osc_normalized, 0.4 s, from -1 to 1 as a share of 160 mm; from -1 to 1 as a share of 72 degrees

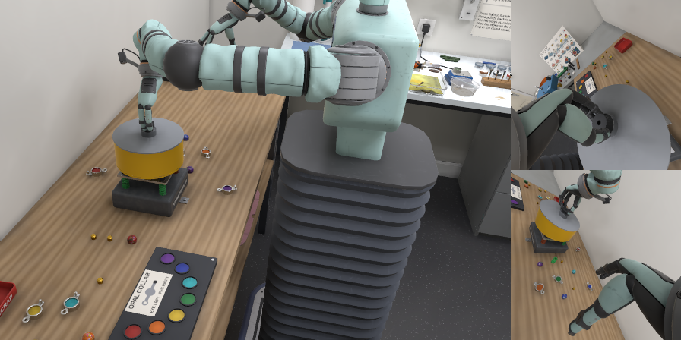R 398 -238 301, 0 0 -100, 87 50 0, 81, tips 13 -10 103, 18 89 104, 3 90 105. L 499 95 228, 3 -11 -99, 23 -97 12, 22, tips 12 -21 104, 18 -56 105, 3 -56 105. Base. Camera 99 1081 822, 10 -82 -57, -98 -17 7

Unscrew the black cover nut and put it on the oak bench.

[0.000, 0.000, 0.000, 0.000, 0.000, 0.000, -1.00, 0.000, 0.000, 0.000, 0.000, 0.000, 0.000, 0.000, 0.000, 0.000, -0.001, 0.000, 0.000, -0.002, 0.001, 0.303, 0.82, 0.000, 0.000, 0.000, 0.000, 0.000, 0.000, 0.000, 0.000, 0.000, 0.000, 0.000, 0.000]
